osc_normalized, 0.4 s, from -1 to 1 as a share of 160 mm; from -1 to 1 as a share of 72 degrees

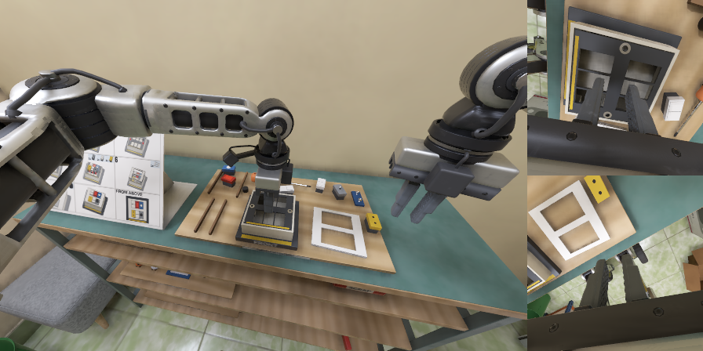R 366 -197 969, 0 0 -100, -33 -94 0, 18. L 428 49 885, 1 1 -100, 100 -1 1, 28. Base. Camera 125 14 1204, 78 13 -61, 17 -99 0

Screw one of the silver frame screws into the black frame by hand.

[0.544, -0.038, -0.133, 0.003, 0.003, 0.036, 0.67, -0.167, 0.341, 0.285, -0.001, 0.004, 0.000, 0.49, 0.000, 0.000, 0.000]
